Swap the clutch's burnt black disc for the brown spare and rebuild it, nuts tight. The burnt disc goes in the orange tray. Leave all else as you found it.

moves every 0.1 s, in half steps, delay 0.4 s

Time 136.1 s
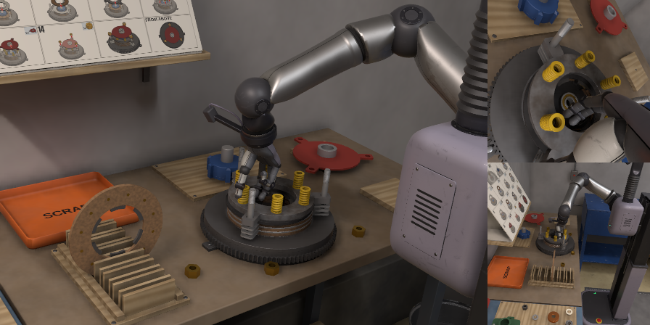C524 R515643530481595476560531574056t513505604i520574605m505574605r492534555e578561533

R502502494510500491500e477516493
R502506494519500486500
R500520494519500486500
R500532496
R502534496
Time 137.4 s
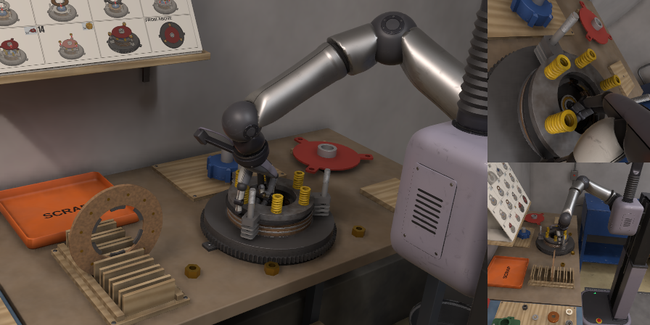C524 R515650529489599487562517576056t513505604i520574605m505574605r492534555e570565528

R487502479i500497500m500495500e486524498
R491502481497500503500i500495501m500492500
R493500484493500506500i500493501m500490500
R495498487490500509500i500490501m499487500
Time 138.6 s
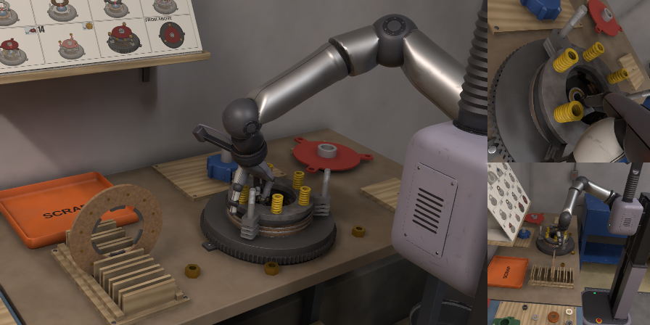C524 R513649527482596477560529574062t512505604i520578605m506580605r492534555e574565532

R499478493486498514500i499483500
R499480491486500512500
R498484490487500510500i499484499m499482497
R498484490490500509500
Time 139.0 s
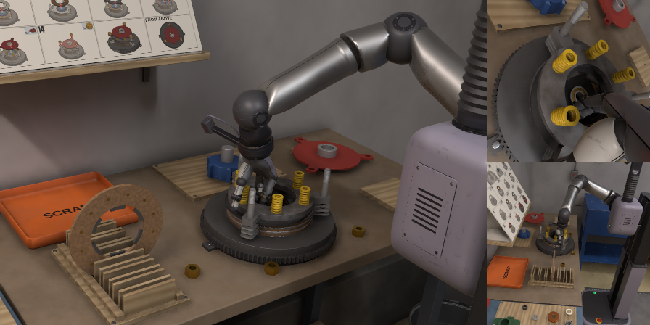C524 R513648527475592469558540571060t512505604i520577605m506577606r492534555e579565536

R498482488490498509500m498482496e517516518
R497486486490498509500e515520517
R495488485490500509500
R495492485491500507500m499485496
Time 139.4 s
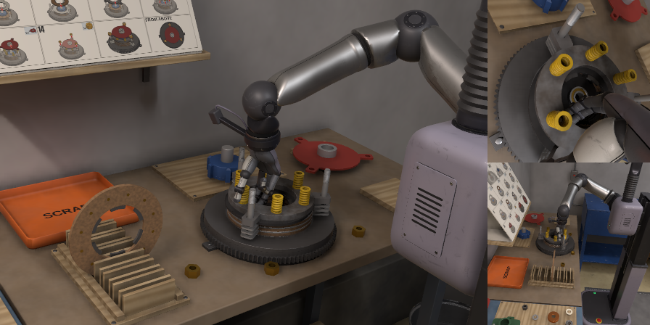C524 R514645528469588463556548568057t512505604i520574605m506574606r492534555e584564539

Ri500490499
Ri500495500
Ri501508501
Ri501510501
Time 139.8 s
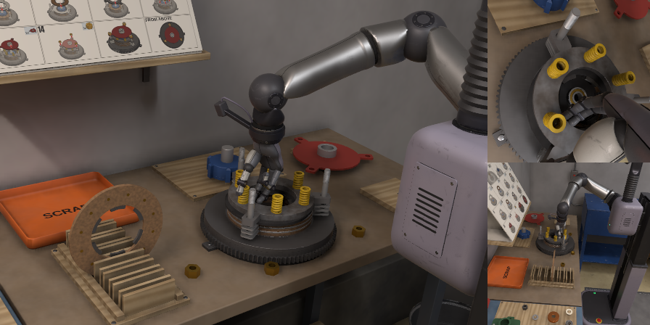C524 R514643529466584458553554565054t512505604i519569605m505573605r492534555e587565541

R495500487501500498500i501509500
R494504484514500488500
R495506485526500478500i500502500
R502506496535502473500m499496500
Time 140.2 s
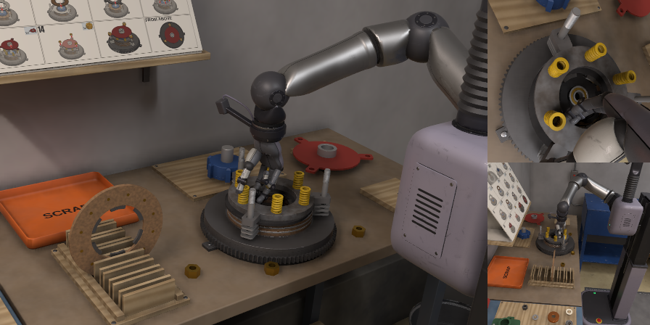C524 R514642528465584457552555565054t513505604i520567606m506575605r492534555e588566541

R511504509532502474500m501511503
R512502514523502481500m501514503
hold
hold
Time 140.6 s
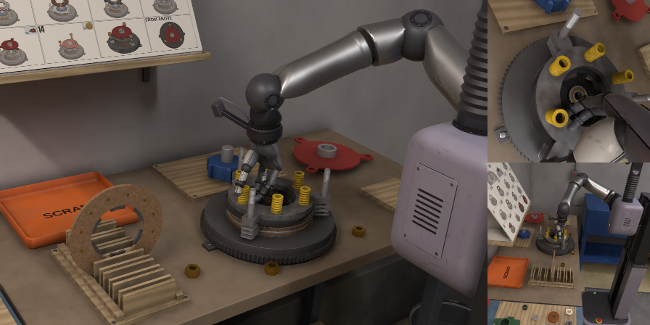C524 R514643527473590466556544570049t513505604i520573605m504559602r492534555e581563536

R503500497
hold
R502500496503500499500
R501500498509500493500e479516493
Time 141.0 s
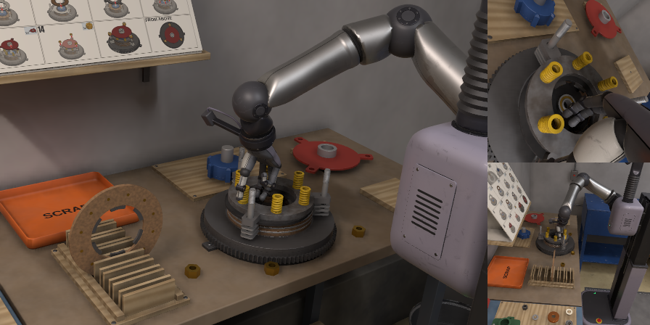C524 R515644530482596478561529574056t513505604i520574606m505573605r492534555e577562532

R501504498517500485500
R502518496516500487500
R502530496510500491500
R503532497
R502528496
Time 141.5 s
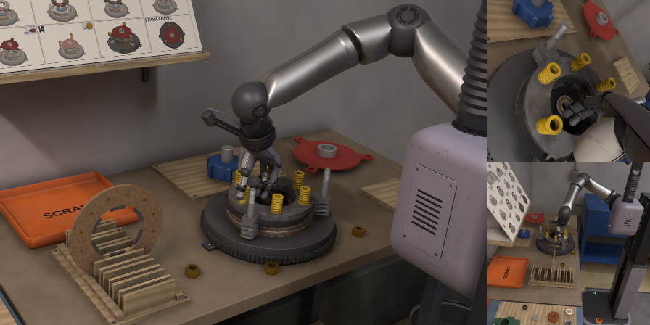C524 R515643530484597481561525575056t513505604i520574606m505573605r492534555e575562531

R497520492
R491514485
R488510482
R487510479
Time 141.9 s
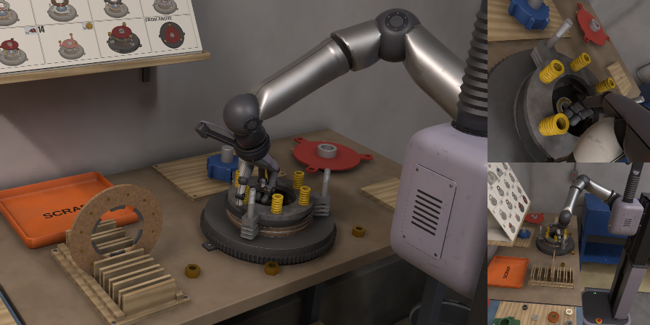C524 R516648530489599486562517576056t513505604i520574606m505573605r492534555e571564529

R489508480e482524497
R489504480
R489504480
R489504480
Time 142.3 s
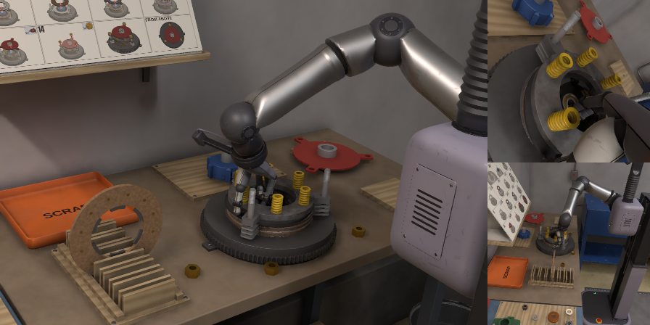C524 R514650528489599487562517576056t513505604i520574606m505573605r492534555e569566528

R490502483497500503500i499495500m500494500
R493502486493500506500i499493500m500492500
R496500490489498511500i499490500m499489500
R498496490486498512500i499488500m499487500
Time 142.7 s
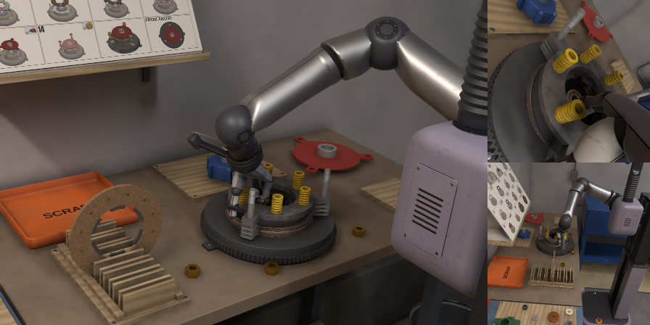C524 R513651526490599487563516576061t513505604i520578605m506579605r492534555e567567527

R498494490483498515500i499487501m499486500
R498492490482500517500i500487501m500485500
R498490490482500517500i500486501m500484500
R497490492483500515500i499485500m500482499
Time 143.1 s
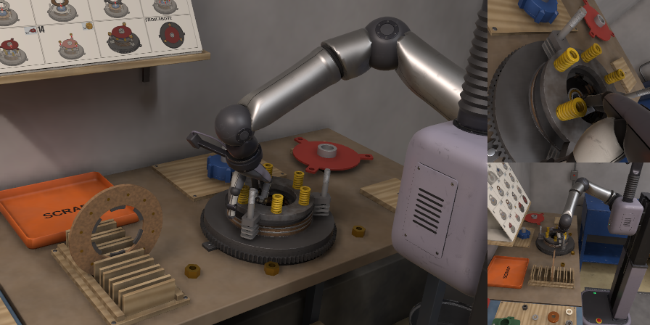C524 R512650526487598484562521576063t512505604i520580604m505581605r492534555e569566528

R497486492484500513500i499485500m499481499
R497482492486500514500i499485500m499480499e530512527
R499478493486498514500i499484500m499480498
R500478494486498514500m499481497
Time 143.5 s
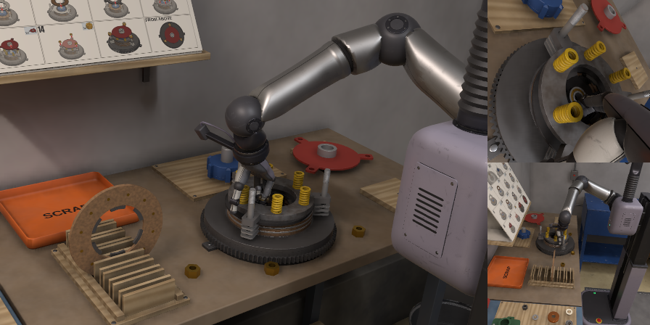C524 R513649527480595475560532573062t512505604i520578605m506580605r492534555e575565533

R499480491486498512500i499483499
R499486491489500511500m499482496
R498486488490500509500
R496486488490500509500
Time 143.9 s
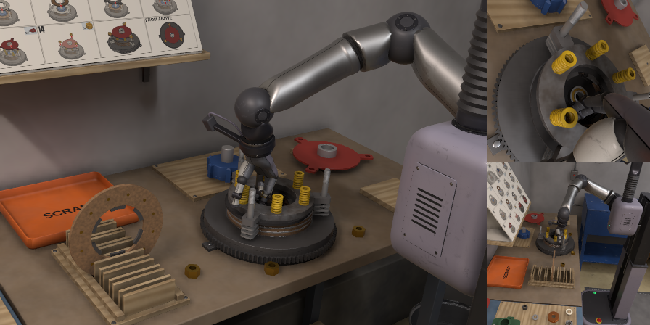C524 R514646528473590466557543570058t512505604i520576605m505575606r492534555e581565537

R496486488490500509500i500487499m499485497
R495488485490498509500
R495492485491498507500i500490500
Ri500491500
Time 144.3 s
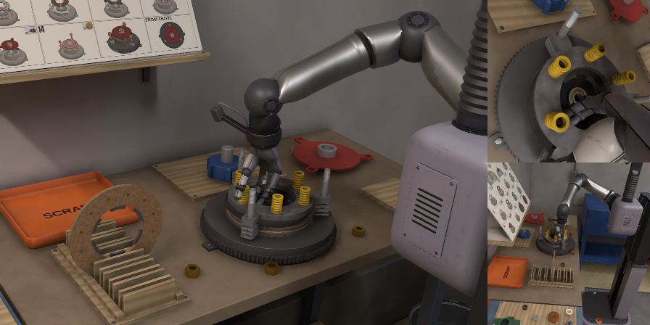C524 R514644529469587462555549567055t512505604i520572605m505573605r492534555e585565539

R495496485497500503500i500500501m499485497
R495498487i500507500
Ri500509500m499483497
R496500488500500500500i500507500
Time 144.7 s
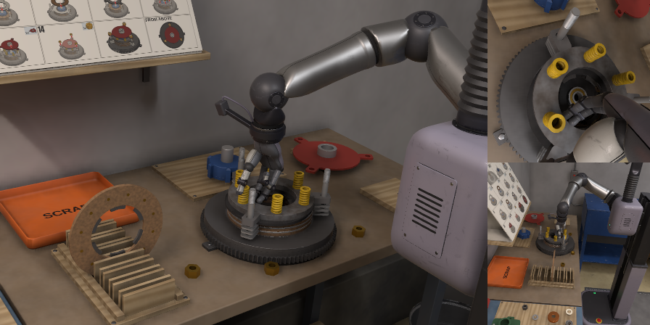C524 R514643529466584458553554565052t513505604i520563605m505574605r492534555e587565541

R495504487513502490500m499482497
R495506487526502478500i500502500e440500467
R499504491534502471500e434498460
R507502503533500473500m500497500
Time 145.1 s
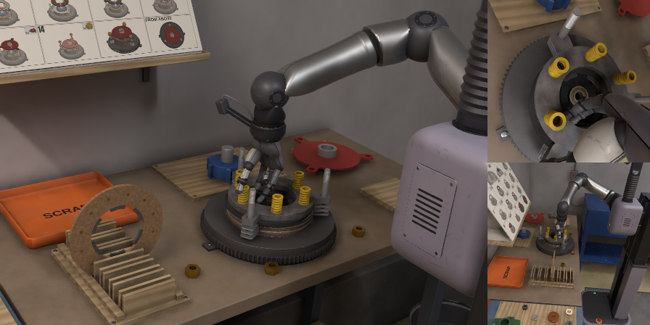C524 R514642528465584458552555565056t513505604i520570605m505575605r492534555e587565541

R511500511523500481500m501511502
R510502508m501513502
Rm500509501
Rm500505501
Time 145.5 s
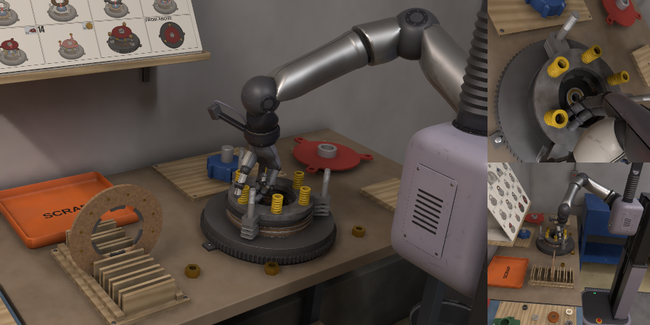C524 R514643527476593471558538572049t513505604i520573605m505559603r492534555e579563535

R502500496
R502500496503500499500m500501500
R503500497509500493500
R503504499517500485500
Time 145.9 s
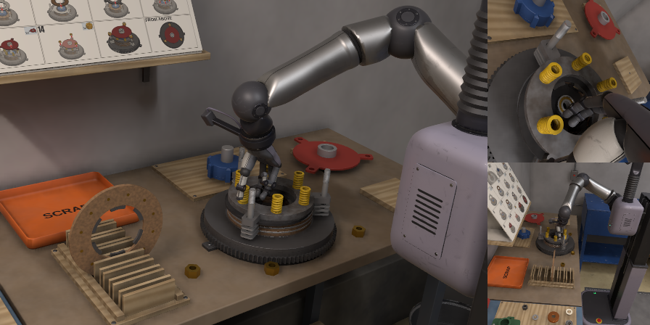C524 R515643530482596478560529574055t513505604i520573605m505572605r492534555e577562533

R501516498516500487500
R502530496512500492500
R502534496
R502528496
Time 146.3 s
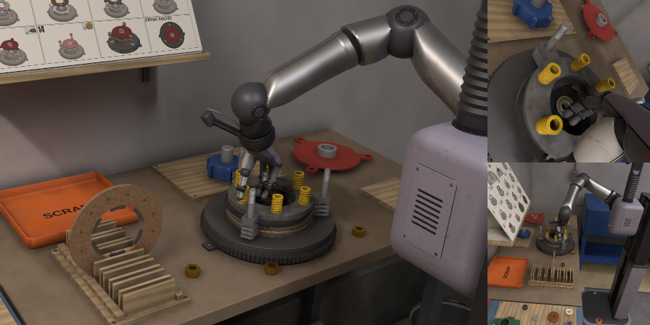C524 R516644530485597482561523576056t513505604i520573605m505574605r492534555e575562531

R497518492500500500500
R493514486e486528503
R488512482
R487512479
